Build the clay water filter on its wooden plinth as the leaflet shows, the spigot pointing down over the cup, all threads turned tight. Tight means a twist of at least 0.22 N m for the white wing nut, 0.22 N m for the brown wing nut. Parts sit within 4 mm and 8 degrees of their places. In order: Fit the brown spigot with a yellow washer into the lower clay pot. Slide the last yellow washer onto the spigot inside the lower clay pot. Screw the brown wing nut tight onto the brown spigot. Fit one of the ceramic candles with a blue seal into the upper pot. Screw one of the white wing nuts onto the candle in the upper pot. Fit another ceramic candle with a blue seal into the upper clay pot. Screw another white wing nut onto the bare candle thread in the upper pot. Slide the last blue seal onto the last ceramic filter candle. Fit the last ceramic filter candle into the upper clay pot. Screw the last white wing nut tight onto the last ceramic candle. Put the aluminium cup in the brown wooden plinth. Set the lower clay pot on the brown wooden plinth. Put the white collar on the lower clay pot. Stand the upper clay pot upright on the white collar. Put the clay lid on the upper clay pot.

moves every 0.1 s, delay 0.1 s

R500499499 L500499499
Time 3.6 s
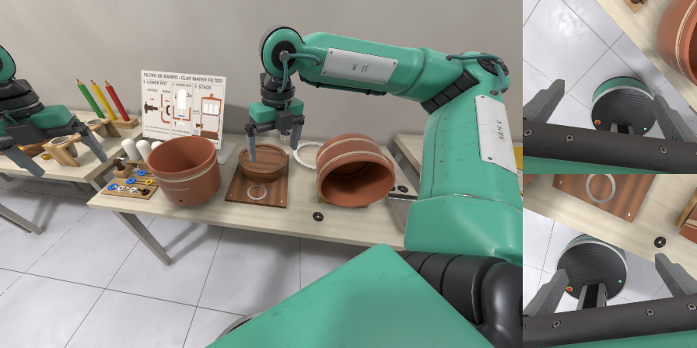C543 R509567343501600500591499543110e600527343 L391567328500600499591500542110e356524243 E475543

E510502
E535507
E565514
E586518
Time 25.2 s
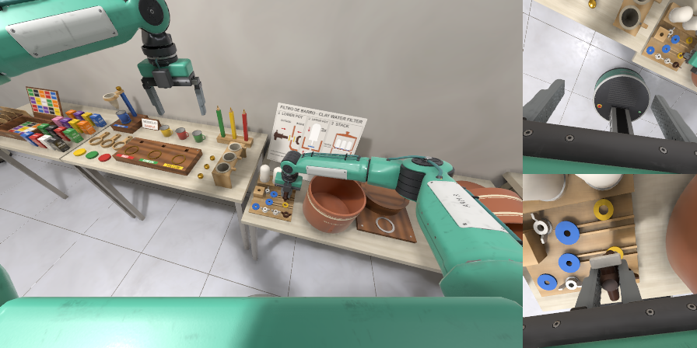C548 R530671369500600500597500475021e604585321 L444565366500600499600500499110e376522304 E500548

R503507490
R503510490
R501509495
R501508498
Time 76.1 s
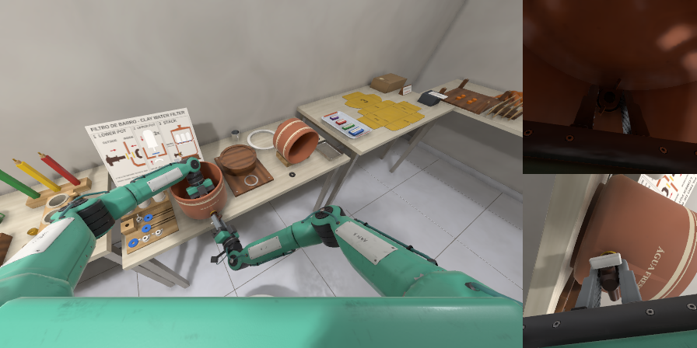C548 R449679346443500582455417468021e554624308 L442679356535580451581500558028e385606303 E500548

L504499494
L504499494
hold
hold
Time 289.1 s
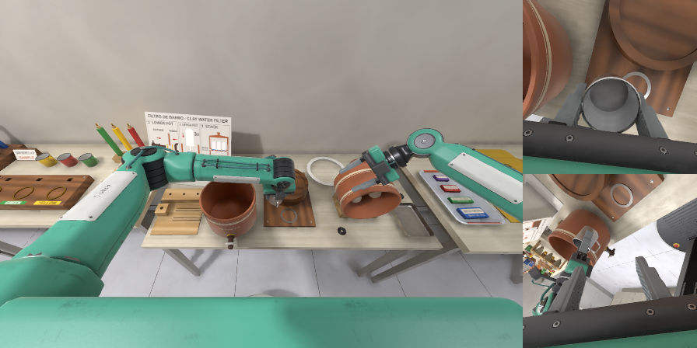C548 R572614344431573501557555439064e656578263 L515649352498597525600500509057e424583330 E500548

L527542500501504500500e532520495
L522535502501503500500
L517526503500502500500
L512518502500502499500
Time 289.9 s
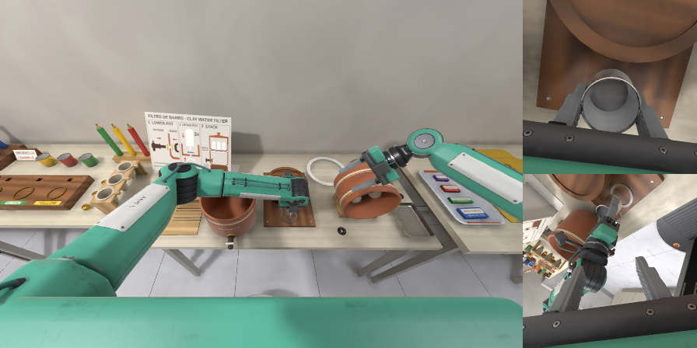C548 R572614344431573501557555439064e656578263 L531672353500597526600500501057e442595327 E500548

hold
hold
hold
L498498499
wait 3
L501507498
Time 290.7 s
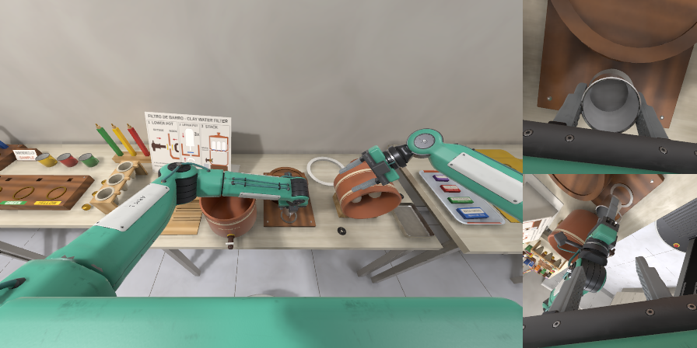C548 R572614344431573501557555439064e656578263 L531672353500597526600500502057e442595327 E500548

L503515497
L503518497
L502517497
L500515498
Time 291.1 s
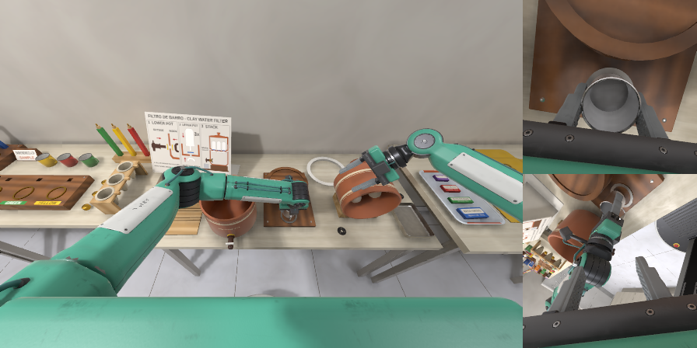C548 R572614344431573501557555439064e656578263 L532678352500597526600500501057e444598325 E500548

L499511498500501500519
L499506499
L499503499
hold
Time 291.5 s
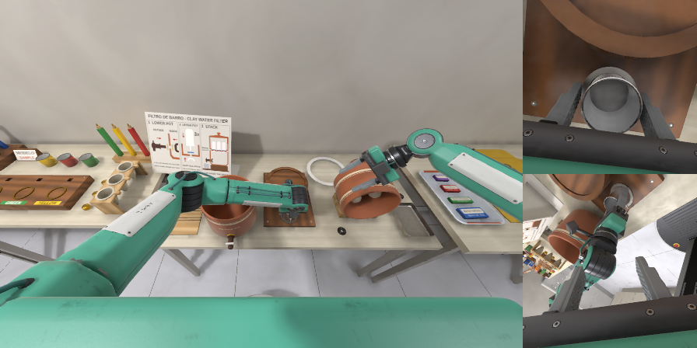C548 R572614344431573501557555439064e656578263 L533682352500597526600500501069e445601324 E500548

L499496499e503495502
L499484499
L500471499
L499466499
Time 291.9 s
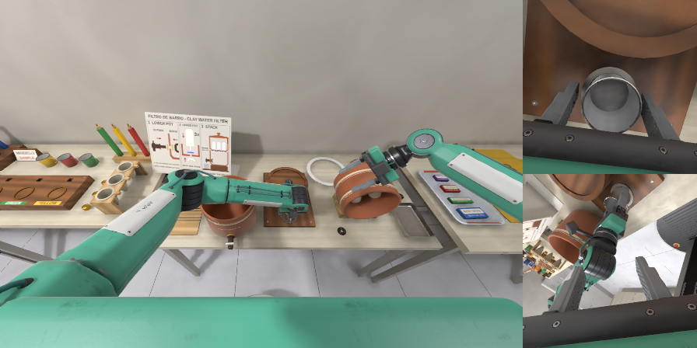C548 R572615344431573501557555439064e656578263 L533681352500597526600500501076e445599325 E500548

L499468499
L499480499
L499493499
hold
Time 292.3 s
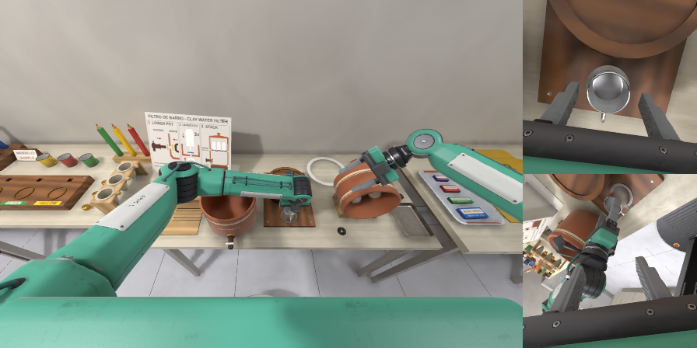C548 R572615344431573501557555439064e656578263 L533669352500597526600500501076e443594327 E500548

hold
hold
L487490512501500501500e495490505
L474482526501500503500
L463477535501501504500
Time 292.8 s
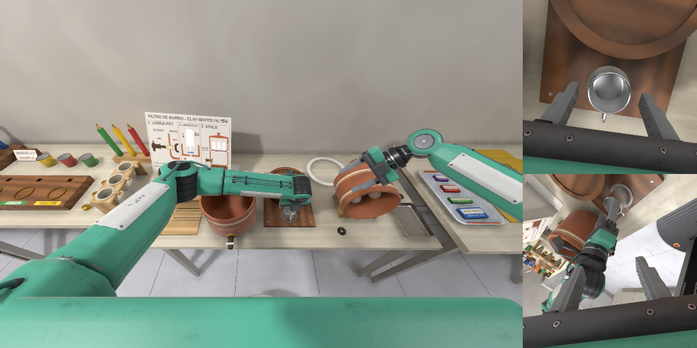C548 R572615344431573501557555439064e656578263 L531667353499596526600501501076e441593328 E500548

L459478536501502504500
L455478536501504505500e473479505
L453480534501505507500e474478504
L450482532501505507500e473481502
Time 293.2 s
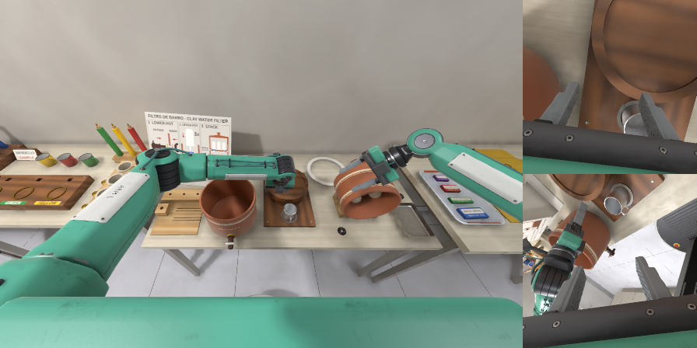C548 R572614344431573501557555439064e656578263 L514658369494596528600507497076e430584330 E500548

L447484530501506508500e472483500
L445486527500506508500e471483498
L443488523500506508460e471485497
L442489519500506507460e467486494
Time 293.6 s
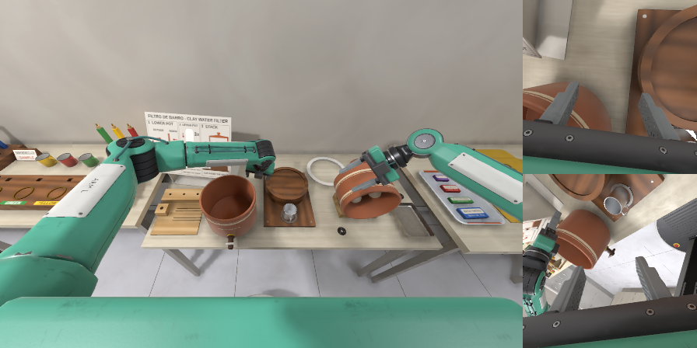C548 R572614344431573501557555439064e656578263 L492652382486594530598518489076e417576331 E500548

L440489515500506507460e466488492
L441489511499505506460e466489490
L440490509499503504500e465489488
L439489507500502502500e461490484
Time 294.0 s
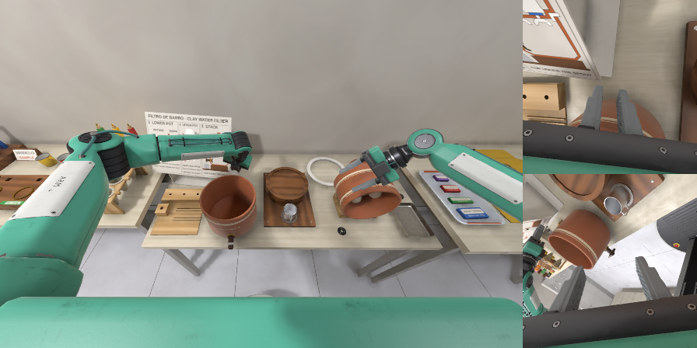C548 R572615344431573501557555439064e656578263 L468648389479593531594527480007e402570327 E500548

L440489505500501502500e462491482
L440489505e465493481
L441490505501500500500e464493478
L440491505502499498500e465495476
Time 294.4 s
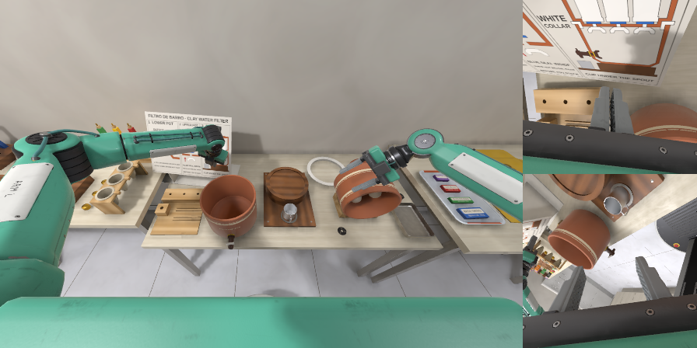C548 R573614344431573501557555439064e656578263 L442643393477592531593530478003e385565319 E500548

L440491506503498498500e468496476
L440490509504497497500e472496477
L441493510505497496500e473499475
L442492513507496495500e476501476
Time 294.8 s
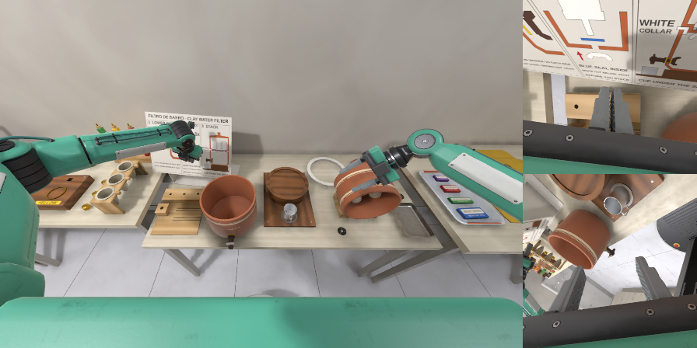C548 R573614344431573501557555438064e656578263 L417640396480592534594528481003e371563309 E500548

L443493515509495495500e480501479
L443492517510495495500e484502482
L443490519511494494500e486503483
L444490520513493493500e488504484
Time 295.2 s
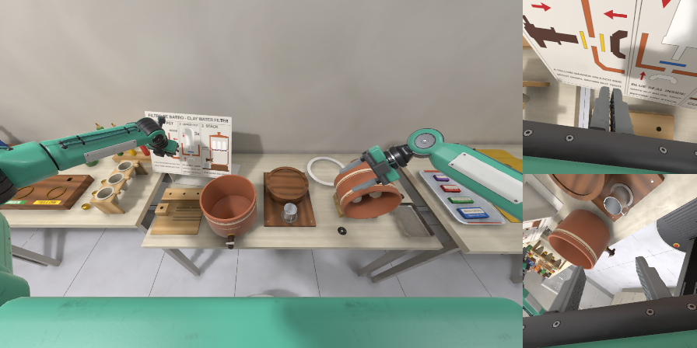C548 R573614344431573501557555438064e656578263 L392637403484589544597522491003e361563298 E500548

L444489520514493492500e489506484
L446485519515493491500e491505487
L449485516516492491500e492505488
L457485513514493493500
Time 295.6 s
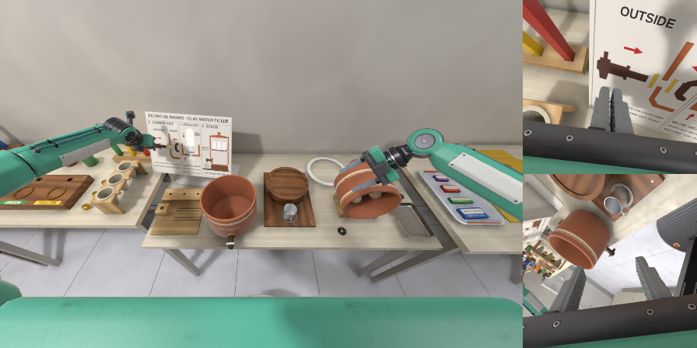C548 R573614344431573501557555439064e657578263 L371633411488582557599512503003e356565291 E500548

L468486509511494495500
L484491505506497497500
hold
L500498499501500500500
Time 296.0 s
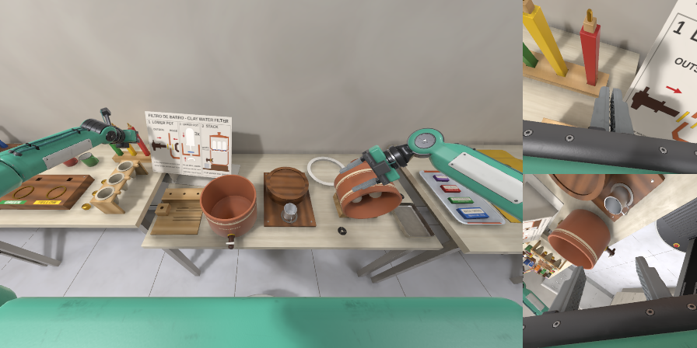C548 R573614344431573501557555439064e657578263 L354627417490571570599500513003e354566288 E500548

hold
hold
L501499499
hold
L502499499
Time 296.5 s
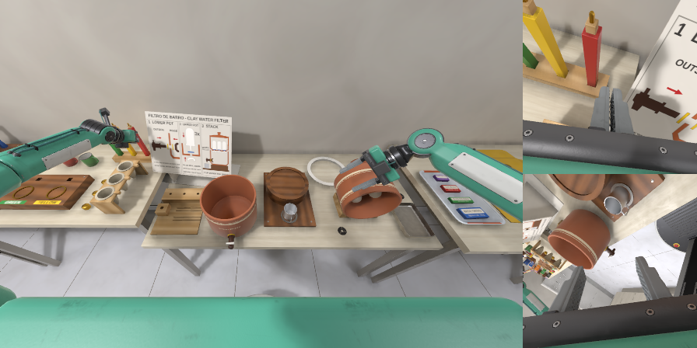C548 R573614344431573501557555439064e657578263 L354627417490570570599500513003e354566288 E500548

L502499499
hold
hold
hold
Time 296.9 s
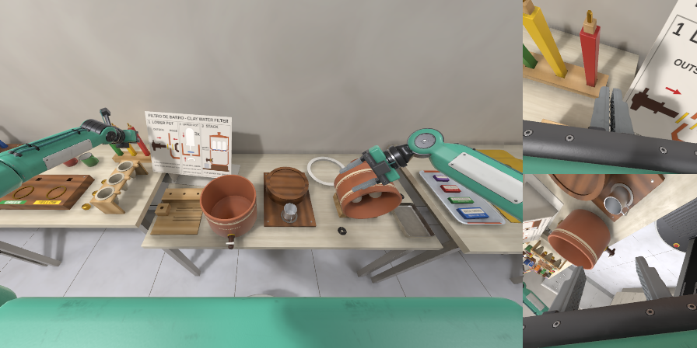C548 R573614344431573501557555439064e657578263 L355627417490571570599500514003e354566288 E500548

L504507506
L507516514
L505520519
L502519519
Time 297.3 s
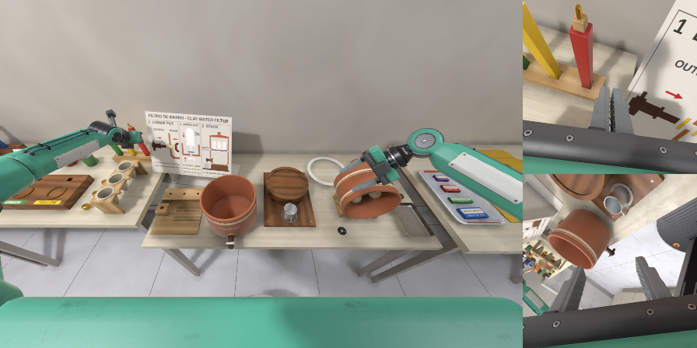C548 R573614345431573501557555439064e657578263 L356632421490571570599500513003e356568291 E500548

L505514513
L511509507
L514502502
L517500499
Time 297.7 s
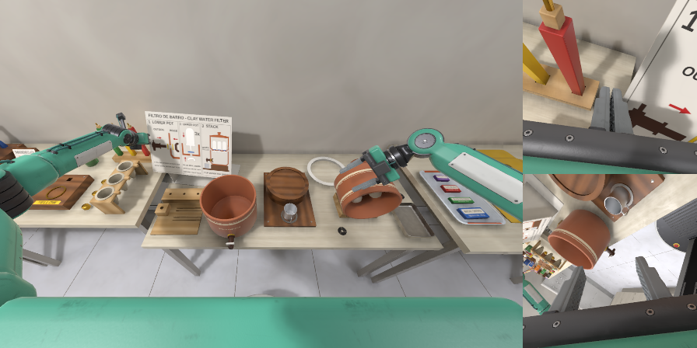C548 R573614344431573501557555439064e657578263 L359637427490571570599500514003e362572298 E500548

L520499499e504497505
L520499499
L520498499
L519499498
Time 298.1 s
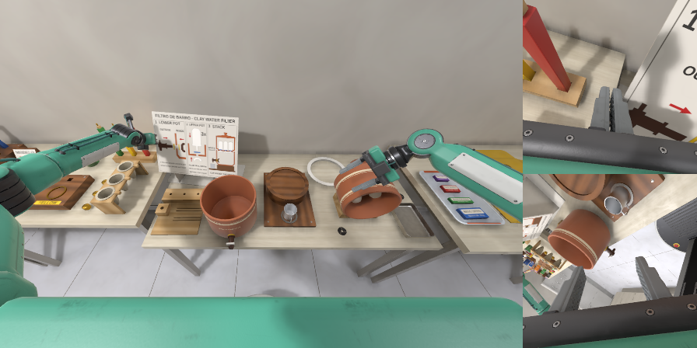C548 R573614344431573501557555439064e657578263 L366638427490570570599500514003e363571299 E500548

L519499499
L519499498
L520499498
L519499499
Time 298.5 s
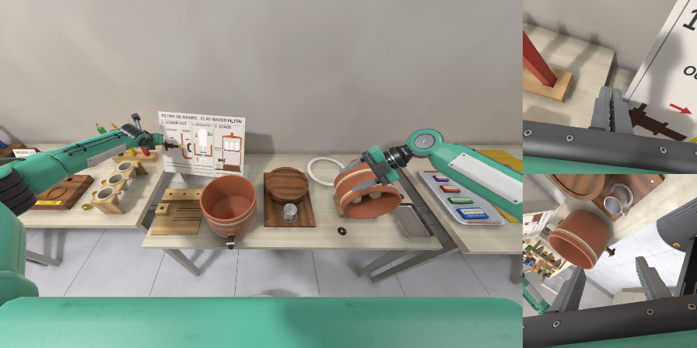C548 R573614344431573501557555439064e657578263 L374638426490570570599501514003e364572300 E500548

L518499499
L515499499
L510499499
L503498498
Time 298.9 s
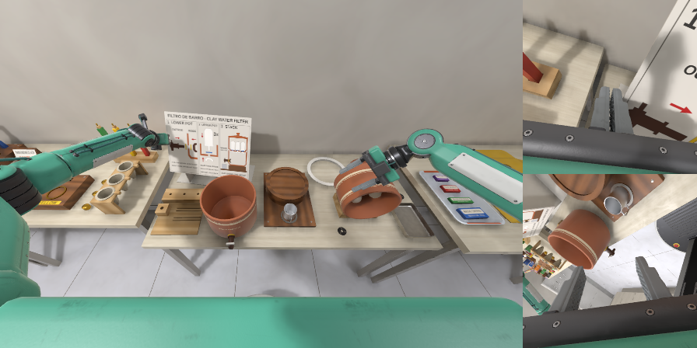C548 R573614344431573501557555439064e657578263 L381638426490571570599500514003e365572301 E500548

L497494495
L492489490e493492494
L495484485
L500481481
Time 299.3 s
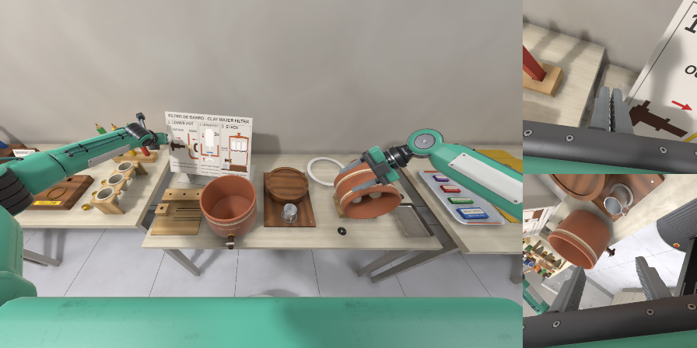C548 R573615344431573501557555439064e656578263 L379635424490570570599500514003e363571299 E500548

L502480480
L502482482
L501489488
hold
